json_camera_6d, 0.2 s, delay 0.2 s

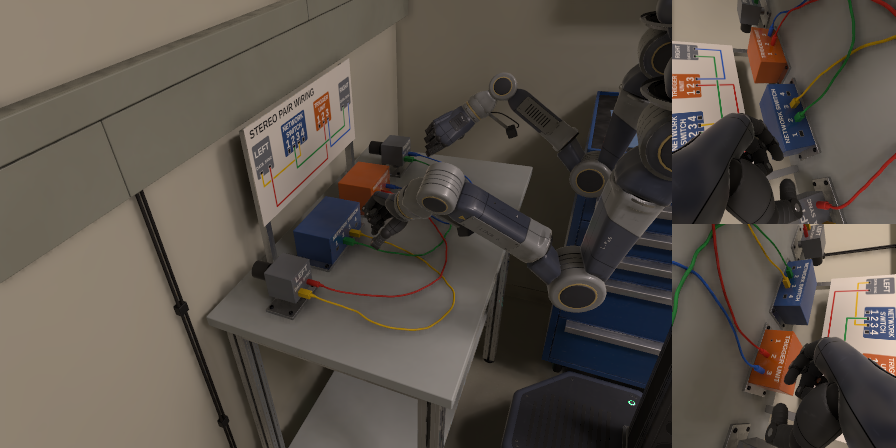R 267 -199 1313, -33 35 88, -75 47 -47, 12, tips 17 28 106, 18 66 108, 6 43 74, -10 40 66, -22 39 59. L 72 32 999, -60 67 44, -8 49 -87, 12, tips 17 -28 106, 17 -66 108, 6 -43 74, -10 -41 64, -22 -40 59. Base. Camera 736, -9 -82 -56
{"right": {"position": [0.267, -0.199, 1.313], "rotation": [0.577, 0.810, -0.103, -0.746, 0.472, -0.470], "gripper": 0.012, "thumb": [0.017, 0.028, 0.106], "index": [0.018, 0.066, 0.108], "middle": [0.006, 0.043, 0.074], "ring": [-0.010, 0.040, 0.066], "little": [-0.022, 0.039, 0.059]}, "left": {"position": [0.072, 0.032, 0.999], "rotation": [0.797, 0.552, 0.245, -0.075, 0.494, -0.866], "gripper": 0.012, "thumb": [0.017, -0.028, 0.106], "index": [0.017, -0.066, 0.108], "middle": [0.006, -0.043, 0.074], "ring": [-0.010, -0.041, 0.064], "little": [-0.022, -0.040, 0.059]}, "base": [0.000, 0.000, 0.000]}

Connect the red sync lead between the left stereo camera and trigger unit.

{"right": {"position": [0.291, -0.227, 1.315], "rotation": [0.492, 0.841, -0.225, -0.829, 0.373, -0.416], "gripper": 0.012, "thumb": [0.018, 0.027, 0.106], "index": [0.018, 0.066, 0.108], "middle": [0.006, 0.043, 0.075], "ring": [-0.010, 0.041, 0.066], "little": [-0.021, 0.040, 0.059]}, "left": {"position": [0.091, 0.012, 0.994], "rotation": [0.842, 0.424, 0.334, 0.053, 0.551, -0.833], "gripper": 0.012, "thumb": [0.017, -0.028, 0.106], "index": [0.017, -0.066, 0.107], "middle": [0.006, -0.043, 0.074], "ring": [-0.010, -0.040, 0.065], "little": [-0.021, -0.039, 0.059]}, "base": [0.000, 0.000, 0.000]}
